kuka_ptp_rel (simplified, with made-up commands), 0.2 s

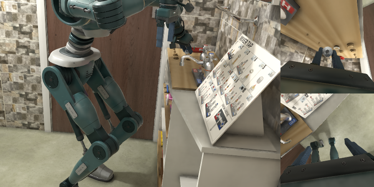R joints 90 37 -72 112 -83 107 -104, 398 -125 968, 0 0 -100, 0 -100 0, 110. L joints 82 61 -102 133 47 -111 -42, 371 340 832, 27 61 -74, -92 40 0, 31. Torso joints 303. Base. Camera 751 -1166 1204, -36 85 -38, 91 41 7

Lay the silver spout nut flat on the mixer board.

R: PTP_REL {A1 -0.02, A2 0.02, A3 0.00, A4 -0.04, A5 -0.01, A6 -0.01, A7 -0.06}
L: PTP_REL {A1 -1.87, A2 -0.03, A3 -5.65, A4 1.95, A5 -11.63, A6 -0.10, A7 -1.76}
L: GRIP(20.4)
